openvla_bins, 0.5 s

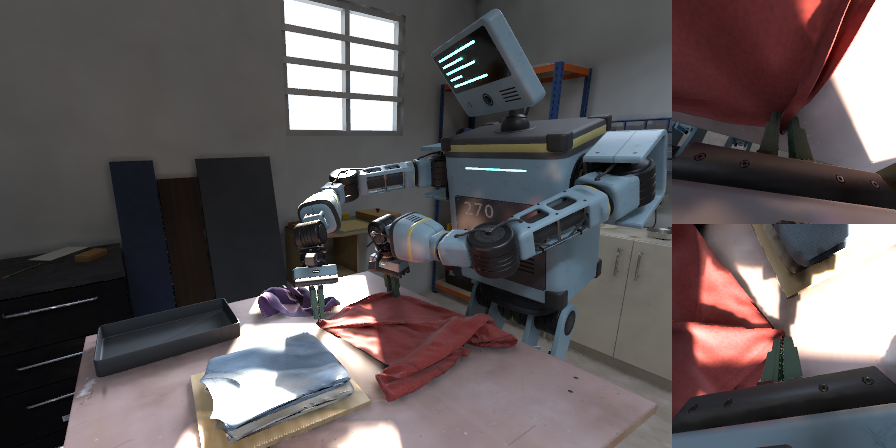R -44 230 878, 11 97 -21, -97 6 -23, 3. L 174 206 1047, 18 92 34, -66 -14 74, 13. Base. Camera 1330, -2 -98 -22

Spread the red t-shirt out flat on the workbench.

129 121 125 129 120 127 12 130 121 124 128 129 130 17 128 128 128
